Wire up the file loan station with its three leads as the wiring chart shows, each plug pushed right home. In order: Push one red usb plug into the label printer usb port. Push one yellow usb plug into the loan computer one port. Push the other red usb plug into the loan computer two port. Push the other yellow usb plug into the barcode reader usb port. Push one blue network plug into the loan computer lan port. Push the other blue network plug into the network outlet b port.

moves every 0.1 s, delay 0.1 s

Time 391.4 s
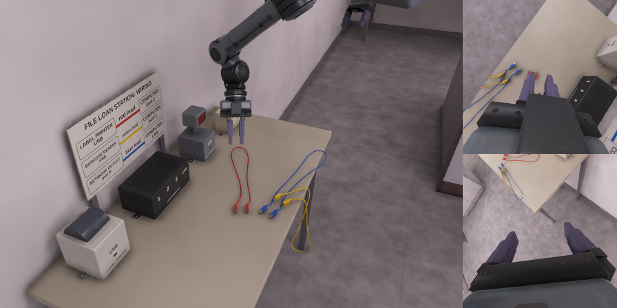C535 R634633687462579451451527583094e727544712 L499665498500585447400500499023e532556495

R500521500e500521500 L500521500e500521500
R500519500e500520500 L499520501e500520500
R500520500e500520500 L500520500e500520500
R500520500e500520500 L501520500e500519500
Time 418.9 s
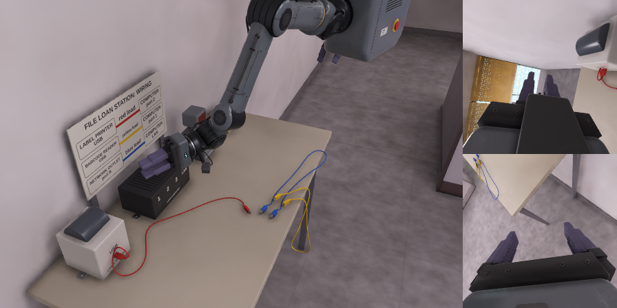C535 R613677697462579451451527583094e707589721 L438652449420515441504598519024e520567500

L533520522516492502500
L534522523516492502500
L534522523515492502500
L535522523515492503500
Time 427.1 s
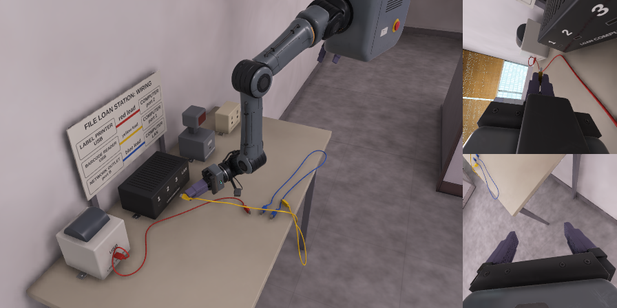C535 R613677697462579451451527583094e707589721 L457709488419518443506597522008e510615510

L476503497484504499500
L481501498487503499500
L486500499491502499500
L493500499495501499500
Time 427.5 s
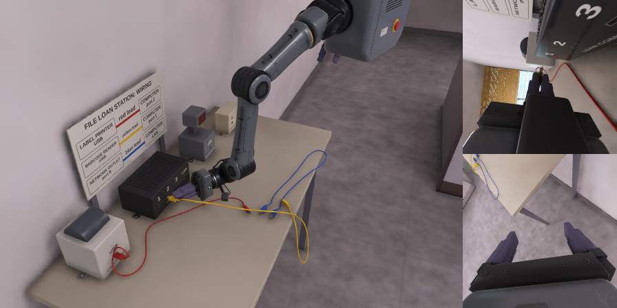C535 R613677697462579451451527583094e707589721 L447710487417507445508600500008e510622514

hold
hold
hold
hold
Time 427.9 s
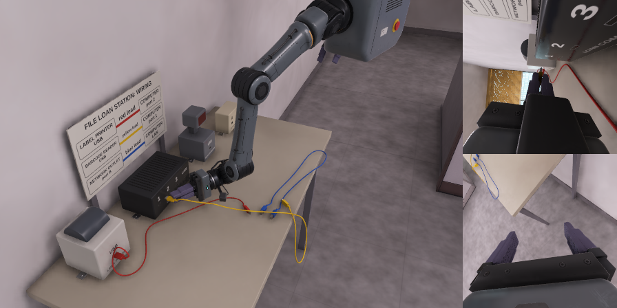C535 R613677697462579451451527583094e707589721 L446710487416506446508600497008e510623515

L499508500
L498517501499500500500
L496520503499500499500
L494519504
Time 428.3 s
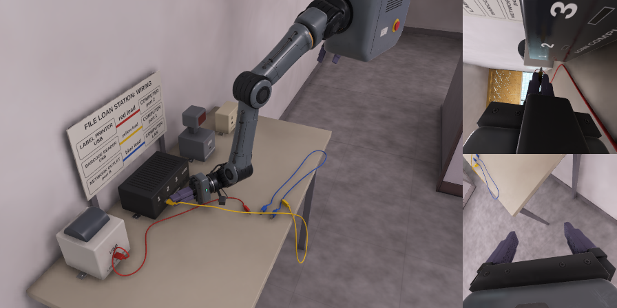C535 R613677697462579451451527583094e707589721 L445715487416505446508600496008e511627516

L492513504500500499500
L493507503
L494503503
L495501502
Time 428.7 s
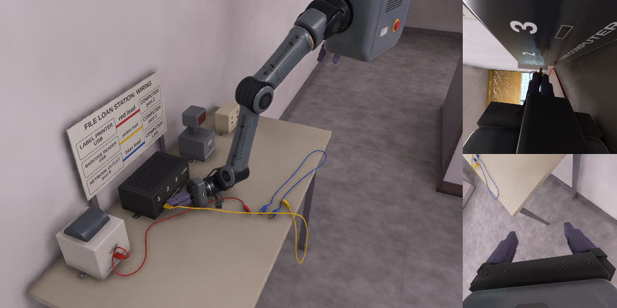C535 R613677697462579451451527583094e707589721 L442720489416506446509600496008e513633519

L495500503
L495500503
L495500502
L496499501
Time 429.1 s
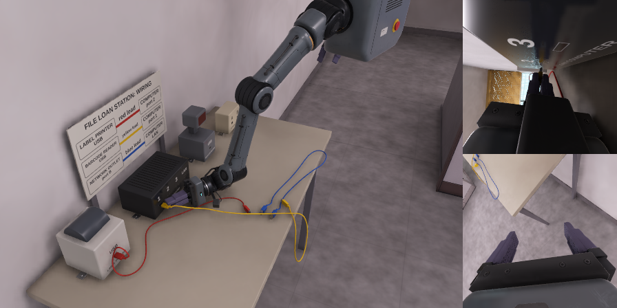C535 R613677697462579451451527583094e707589721 L440720490416506446509599496008e513633520

L495499501500501501500
L493499501
L492498502501501502500
L491498502
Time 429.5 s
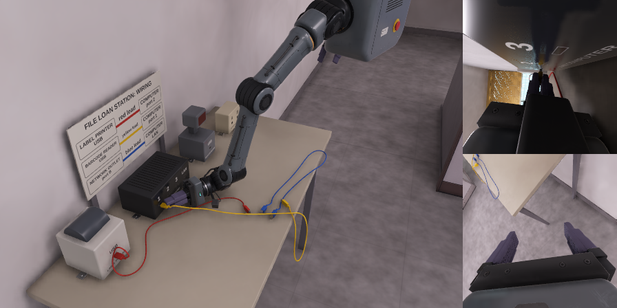C535 R614677696462579451451527583094e707589721 L439720490416505446508600496008e513634520

hold
L492497501501502501500
hold
hold
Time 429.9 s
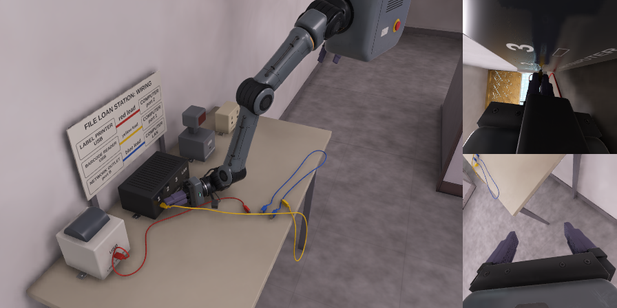C535 R614677696462579451451527583094e707589721 L439720490416505446508600497008e513634520

L490497501
L487497501
L486497502
L484497502501502501500
L485497501501502502500
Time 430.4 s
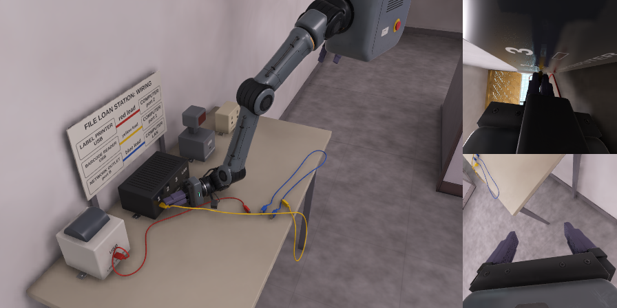C535 R614677696462579451451527583094e707589721 L438720490416505446507600497008e513635521

L483497501
hold
L484497501
L486497501
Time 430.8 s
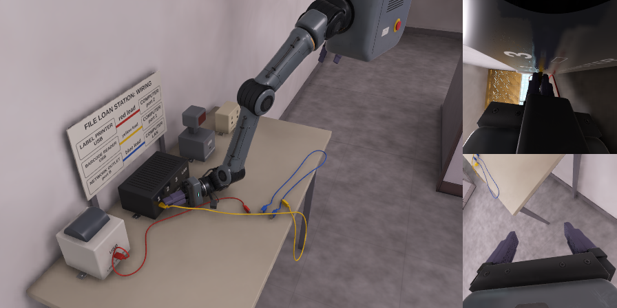C535 R615677696462579451451527583094e707589721 L438720490416504446506600498008e513635521

L488497500500502500500
hold
hold
L488497501
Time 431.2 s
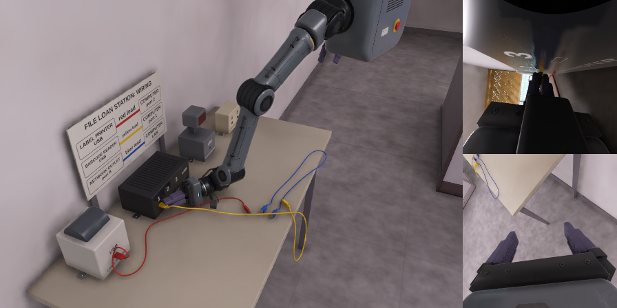C535 R614677696462579451451527583094e707590721 L438720490416504446506600497008e513635521

hold
L489497501
L494498500500501500500
L500499499500500500516
L501500499
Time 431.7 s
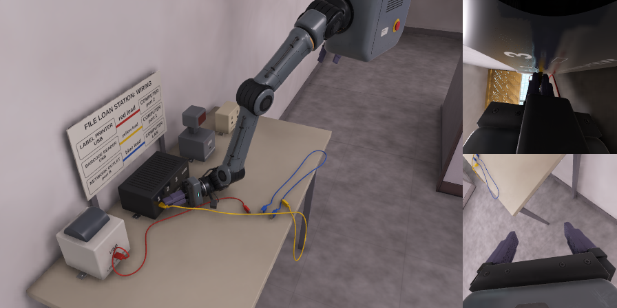C535 R614677696462579451451527583094e707589721 L438720490416504446507600497008e513635521

hold
hold
hold
hold
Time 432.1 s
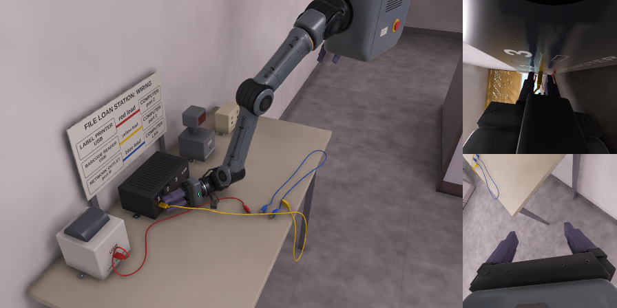C535 R613677697462579451451527583094e707589721 L438720490416504446506600497024e513635521

L501500501
L506499505
L512497509
L517493512
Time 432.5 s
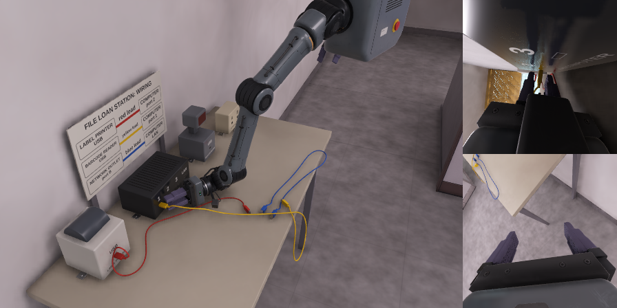C535 R613677697462579451451527583094e707589721 L440720491416504446506600497024e513635521

L521487512
L520476509e484478500
L518469504501499501500e483475500
L514478498507496501500e493479492
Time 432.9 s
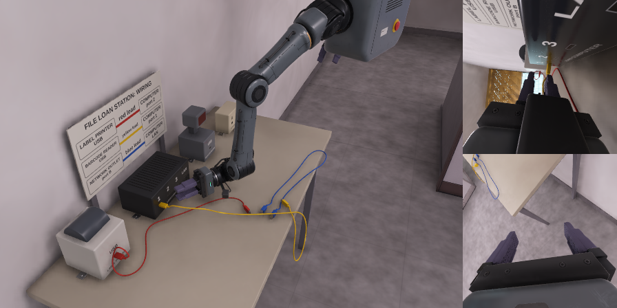C535 R613677697462579451451527583094e707590721 L449712496416505446507600498024e509628520

L511493496512493500500e504483483
L508500497514491500500
L505501498515490501500
L502501499513491501500
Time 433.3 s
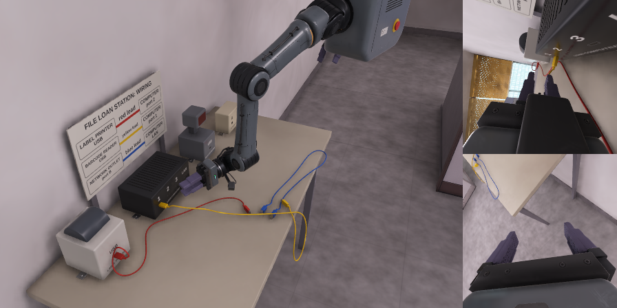C535 R613677697462579451451527583094e707589721 L454709495423516438506598517024e509619514

L502502499511493501500e507486486
L502502500510493501500
L502502500510493501500e508490488
L502502499509493501500
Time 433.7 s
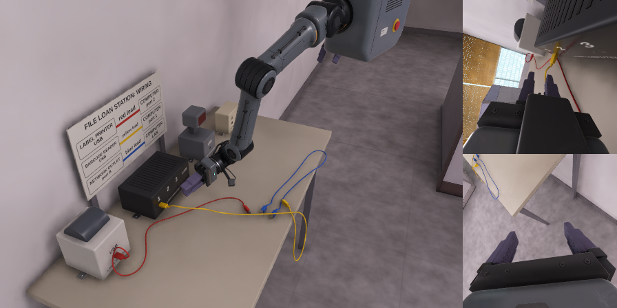C535 R613677697462579451451527583094e707589721 L455710494430525433502594534024e512613507

L500502499509493502500e509497491
L502504499510491502500
L502504500511490502500
L503504498511489503500e519509489
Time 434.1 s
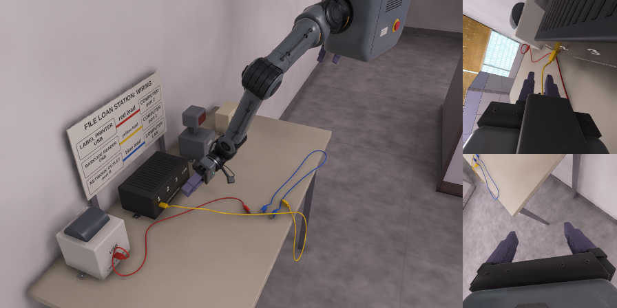C535 R613677697462579451451527583094e707589721 L456711494438534429494588547024e517612502

L502504498512487504500
L502504499512486504500
L504504498512486504500
L505504498511486505500
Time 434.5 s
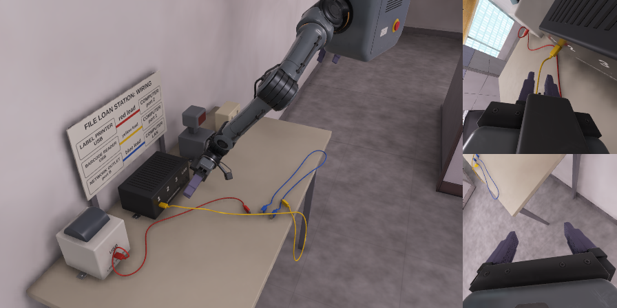C535 R613677697462579451451527583094e707589721 L457713493451544425479577560024e527618497

L506504499510486505500
L506504500510486505500
L507504499509486505500
L508504499508485505500
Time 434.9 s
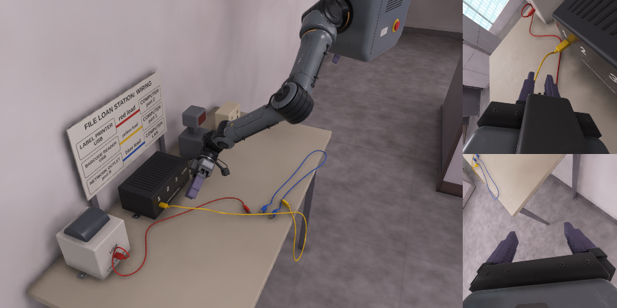C535 R613677697462579451451527583094e707589721 L460715492464553424460565565024e539628496

L509503500508485506500
L511502501508485506500
L512502501507484506500
L513502501507484506500
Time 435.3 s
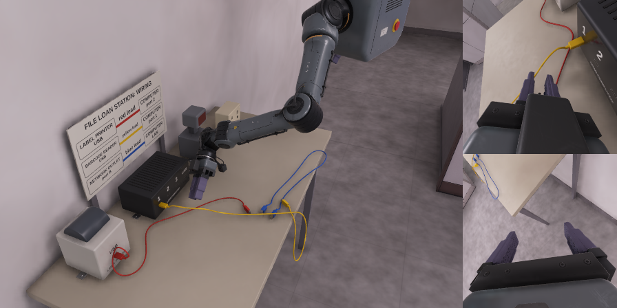C535 R613677697462579451451527583094e707589721 L465716492477561424440553560024e548638500

L514501501506484506500
L516501501505484506500
L516500501505484506500
L517500501505484506500
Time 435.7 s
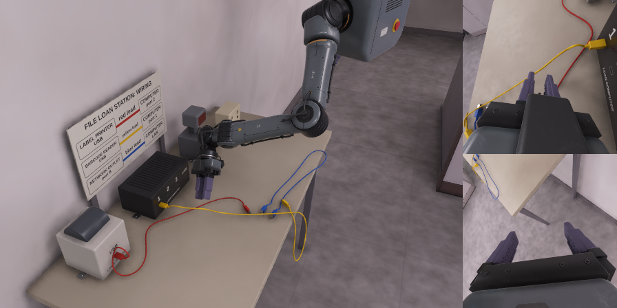C535 R613677697462579451451527583094e707589721 L471717493490566426422541547024e555646504

L518499502504483507500
L519499502503483507500
L520499502503483506500
L521499502503483506500
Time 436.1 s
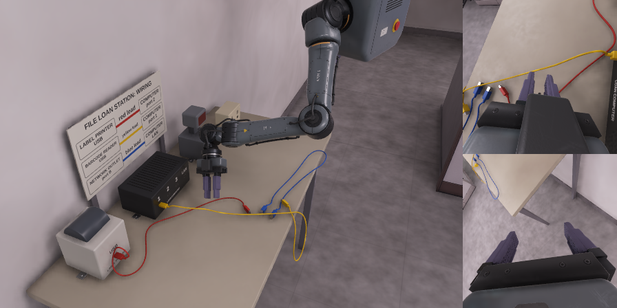C535 R613677697462579451451527583094e707589721 L479716493502571429409530527024e561651508

L521498502502483506500
L522498502501483506500e514507508
L522499502501483506500e515507508
L522499502501483506500
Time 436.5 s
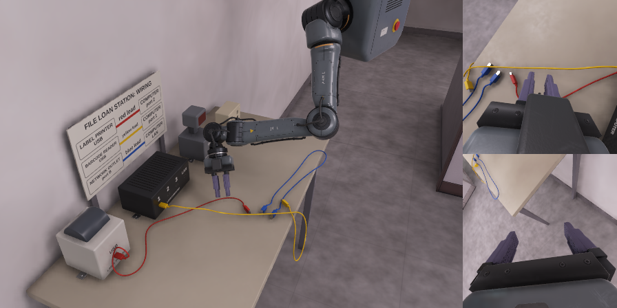C535 R613677697462579451451527583094e707589721 L489715494513574434402520503024e567654511

L521499503501483506500
L521500503500483506500
L520501503499483506500
L518502502499483506500
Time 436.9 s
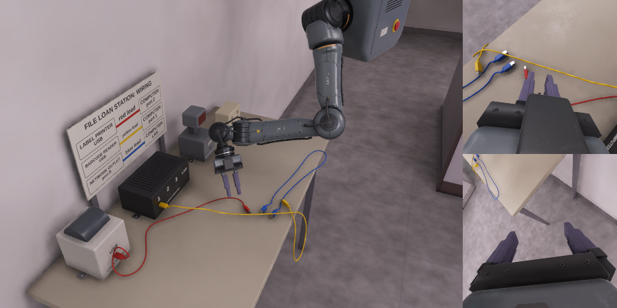C535 R613677697462579451451527583094e707590721 L499715495523576439403510477024e573656514

L516502502499483506500
L514503502499485506500
L510503501499488504500
L506503500500492502500
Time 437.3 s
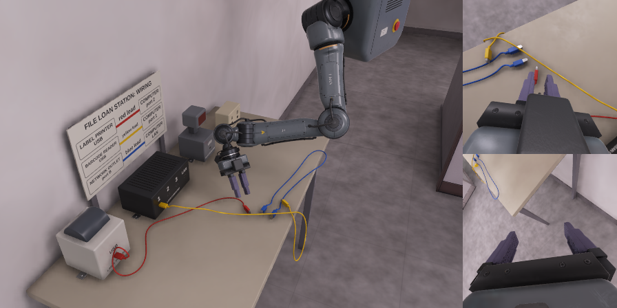C535 R613677697462579451451527583094e707590721 L506716496529578445411501454024e577657515

hold
hold
hold
L502508497499500500500
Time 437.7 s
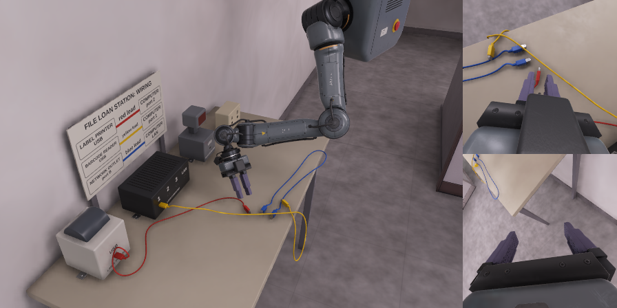C535 R613677697462579451451527583094e707589721 L506717496531579447414500450024e578658516

L504518493499499500500
L504523494500499500500
L502523497
L501517499
